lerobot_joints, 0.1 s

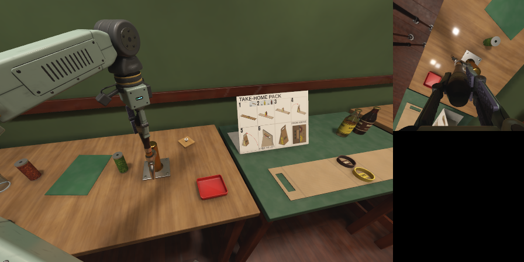R joints -69 122 71 99 54 101 -158, 654 62 1081, 0 -1 -100, 88 47 0, 33. Torso joints 617. Base. Camera 242 -19 1361, 78 -18 -60, -22 -98 0
{"j1.pos": -68.5, "j2.pos": 122.4, "j3.pos": 70.7, "j4.pos": 99.0, "j5.pos": 54.0, "j6.pos": 100.7, "j7.pos": -157.7, "grip.pos": 27, "t1.pos": 617.2, "forward.pos": 0.0, "left.pos": 0.0, "turn_left.pos": 0.0}

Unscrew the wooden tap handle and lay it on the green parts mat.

{"j1.pos": -68.5, "j2.pos": 122.8, "j3.pos": 70.5, "j4.pos": 99.0, "j5.pos": 54.0, "j6.pos": 100.9, "j7.pos": -157.7, "grip.pos": 0, "t1.pos": 617.4, "forward.pos": 0.0, "left.pos": 0.0, "turn_left.pos": 0.0}
